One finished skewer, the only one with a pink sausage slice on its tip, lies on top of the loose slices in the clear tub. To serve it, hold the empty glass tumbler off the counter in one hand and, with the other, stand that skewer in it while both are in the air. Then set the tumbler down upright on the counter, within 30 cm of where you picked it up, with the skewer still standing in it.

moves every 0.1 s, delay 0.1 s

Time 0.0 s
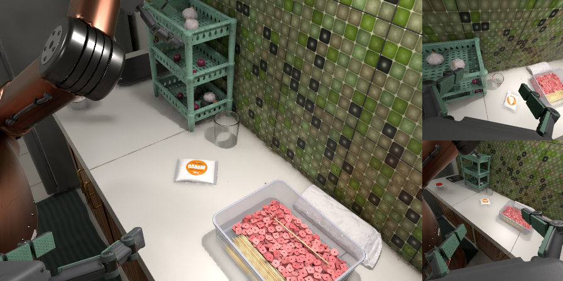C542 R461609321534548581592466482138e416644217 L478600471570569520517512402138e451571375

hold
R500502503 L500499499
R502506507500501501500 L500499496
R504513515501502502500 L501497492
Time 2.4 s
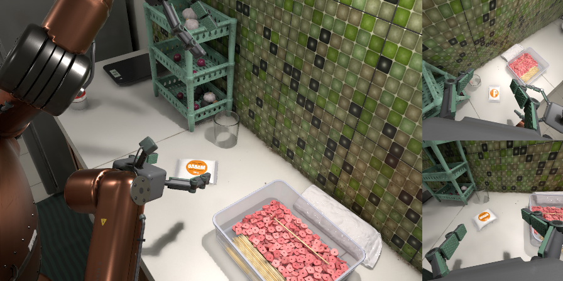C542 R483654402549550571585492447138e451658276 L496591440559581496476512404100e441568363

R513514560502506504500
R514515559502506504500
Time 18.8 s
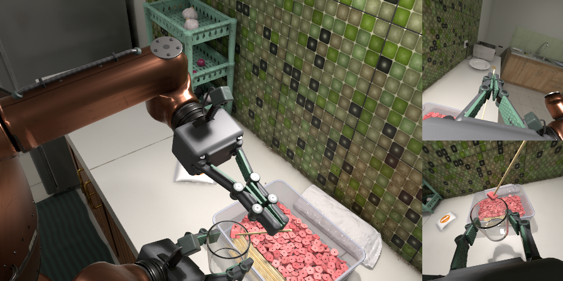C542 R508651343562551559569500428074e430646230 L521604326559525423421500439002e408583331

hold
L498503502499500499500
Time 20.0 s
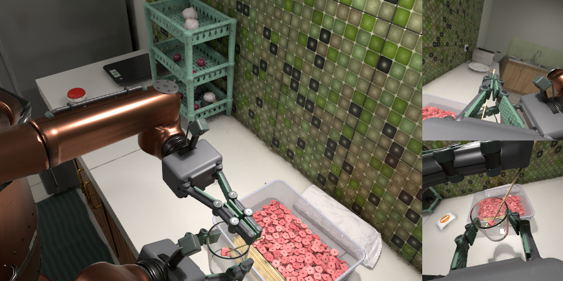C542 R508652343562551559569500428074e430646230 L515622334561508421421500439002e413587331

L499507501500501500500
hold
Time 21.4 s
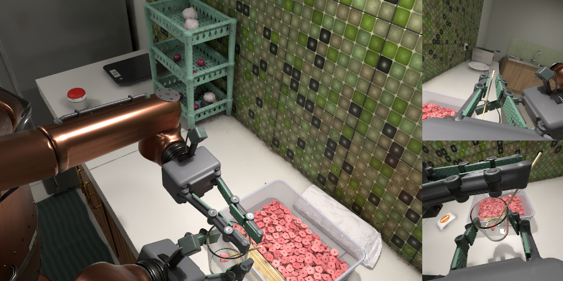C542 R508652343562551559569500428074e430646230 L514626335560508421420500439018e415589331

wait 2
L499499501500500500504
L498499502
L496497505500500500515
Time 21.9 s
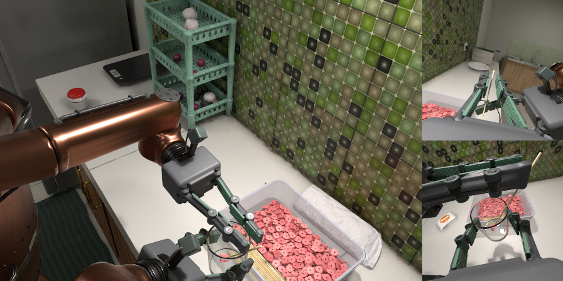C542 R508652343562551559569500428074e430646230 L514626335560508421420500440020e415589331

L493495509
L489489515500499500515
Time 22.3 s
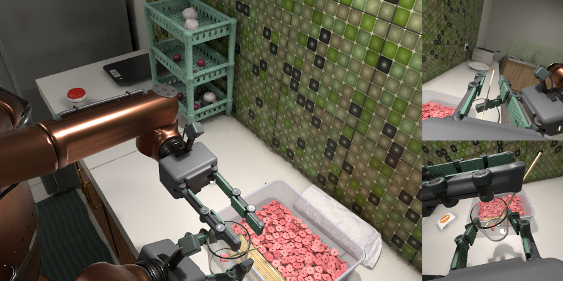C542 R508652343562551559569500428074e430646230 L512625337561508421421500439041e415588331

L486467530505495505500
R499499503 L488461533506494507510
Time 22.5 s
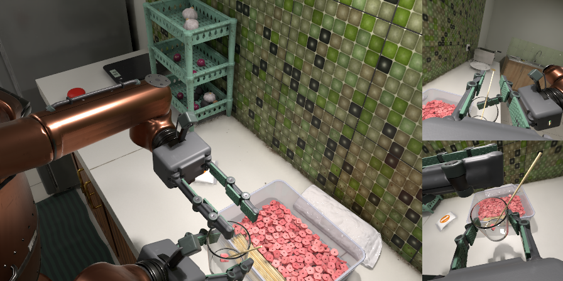C542 R508652343562551559569500428074e430646230 L510621342562510422422500438044e414585332

R500499507 L490457534507492509500
R501500516500501500500 L491456536508492509509
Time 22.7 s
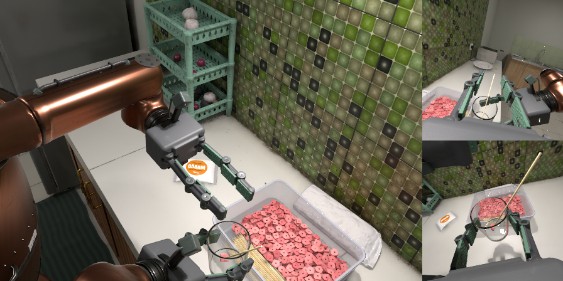C542 R508652343562551559569500428074e430646230 L507615347564515425424499435051e411581333

R503500528 L491458539509491509500
R505500541 L492464543508491509513e491475514
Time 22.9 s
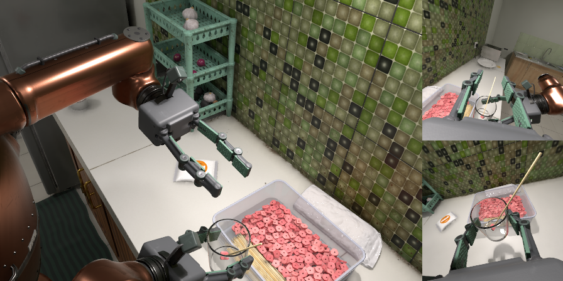C542 R508652345562551559569500428074e432646232 L506607354567522429427498431058e408577334

R507500552500501500500 L492471548508492509500
R508501558500502499500 L493478552507492508517
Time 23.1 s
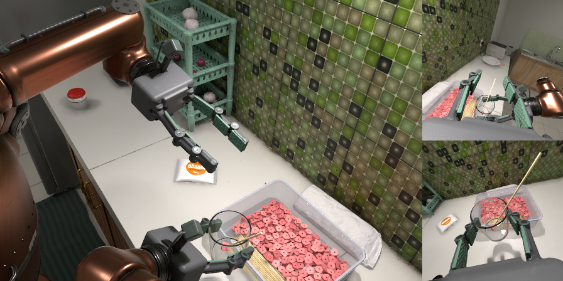C542 R509652351562552559569501427074e436646237 L504600361569530434431498427064e406573336

R507501560 L493483555507493507500
R507501560500502499500 L493486557506493507516
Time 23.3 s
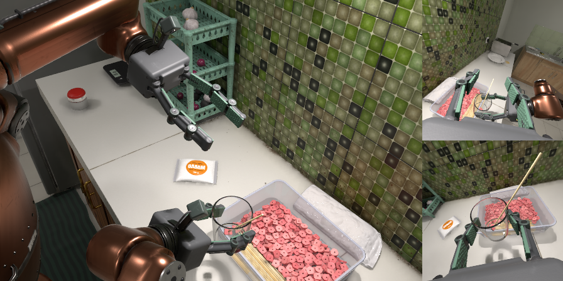C542 R511652361563552558568501427074e442645245 L503596370570536439435497424076e406568340

R507500560 L493487558506493507500
R507501561500502500500 L493488558507493507517e515479527
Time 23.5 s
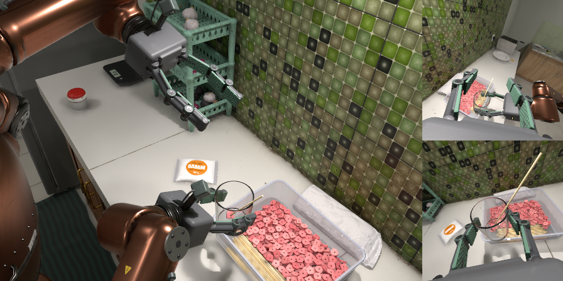C542 R512653372563551558567500426074e447645254 L502593380571541443438498421085e409565344

R507501560 L493488557507493507500
R507503559 L493488553507494507513
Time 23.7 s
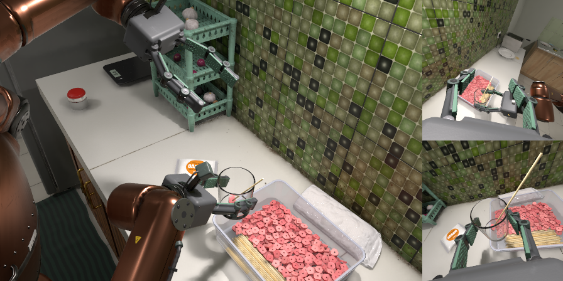C542 R514653383564552557567500425074e451644264 L501591390571547448442498419097e412561348

R507505557500501499500 L494490547505494506500
R507512555500502499500 L496493536504495505500
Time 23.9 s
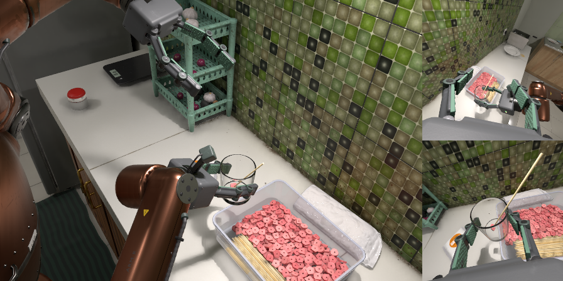C542 R515653393564552556566500425074e454643274 L499589400571552453445499416105e414558353

R506517552 L497495524503497503500
R506522549 L498496513
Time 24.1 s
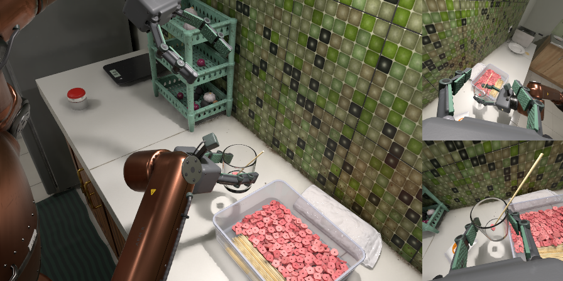C542 R516655403565552556565500424074e455643284 L499588407571555456448499415110e417556357

R505526544501501500500 L499498505501499500500
R505529538
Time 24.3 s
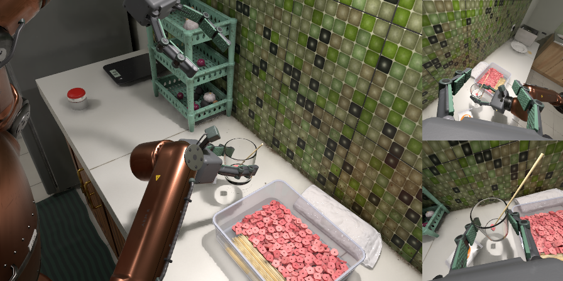C542 R517659412565552555565499424074e456644293 L498587410570557458449500414110e418555358

R504531532
R503531524e496510523 L499499499500500500500
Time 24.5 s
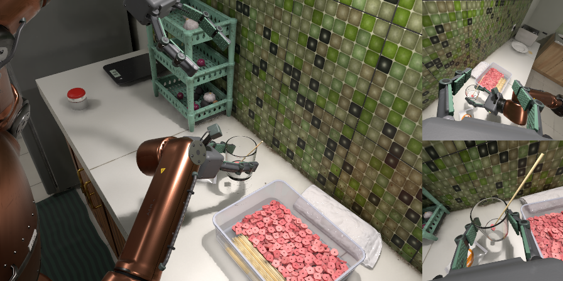C542 R519664420566552555564500423074e455646300 L498587411571557458449500414110e418555358

R502529517500501500500
R501525509
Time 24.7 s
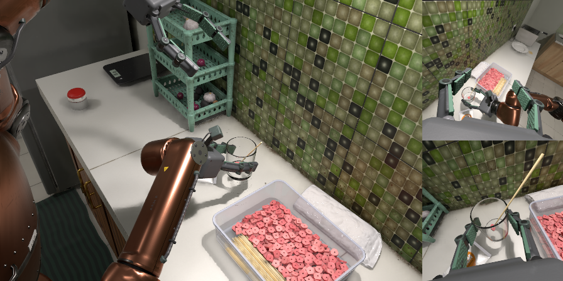C542 R519670425566552555564500423074e454648305 L498587411571557458449500414110e418555358

R500519504
R499513501
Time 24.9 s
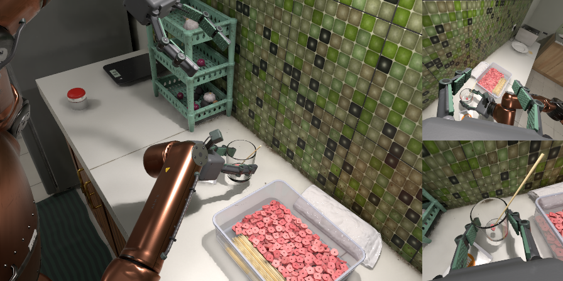C542 R520675427566552554563500423074e454649307 L498587411571557458449500414110e418555358

R499508500
R500504499
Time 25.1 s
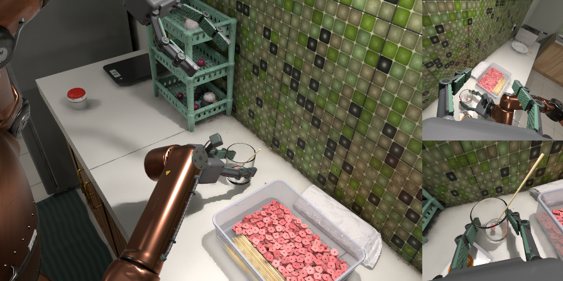C542 R520678428566552554563500423074e453651307 L498587411571557458449500414110e418555358

hold
hold
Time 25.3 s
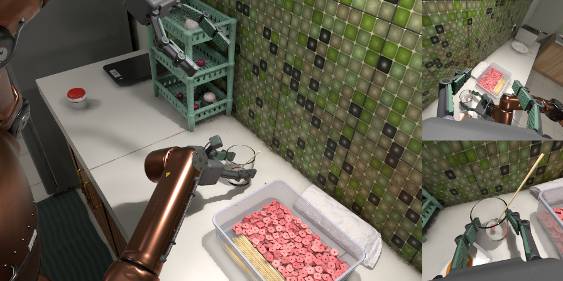C542 R520679428566552554563500423074e453652307 L498587411571557458449500414110e418555358

hold
hold
hold
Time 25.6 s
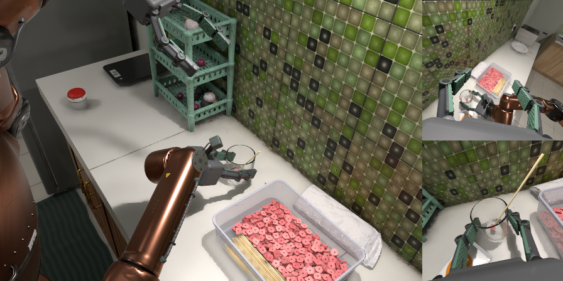C542 R520679428566551555564500423074e453652307 L498587411571557458449500414110e418555358

hold
R500500500500500500522
hold
R500500500
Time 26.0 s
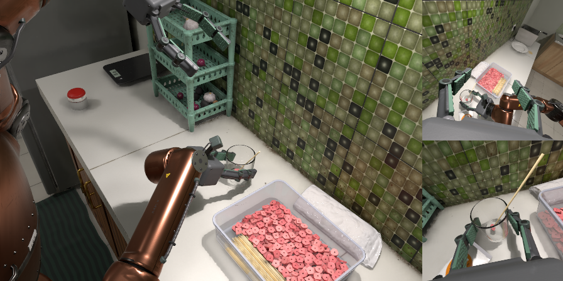C542 R520679427566551555564500423075e453652307 L498587411571557458449500414110e418555358

hold
L499500500
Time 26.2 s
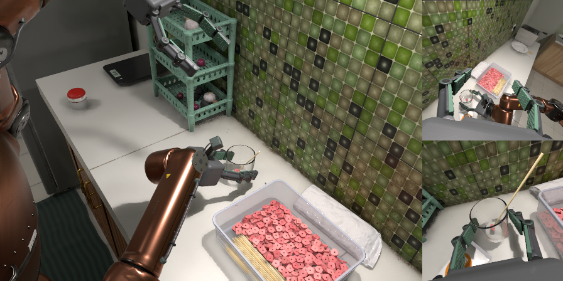C542 R520679427566551555564500423089e453652307 L498587411571557458449500414110e418555358

hold
R498499499
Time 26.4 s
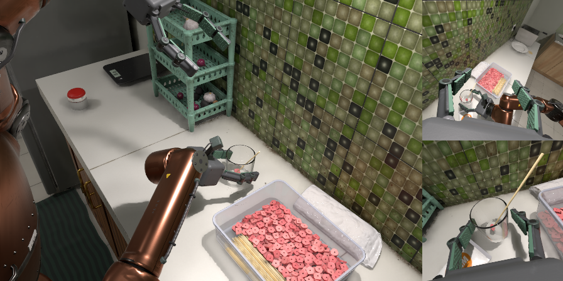C542 R520679427566551555564500423096e453652307 L498587411571557458449500414110e418555358

R495498496
R490496492
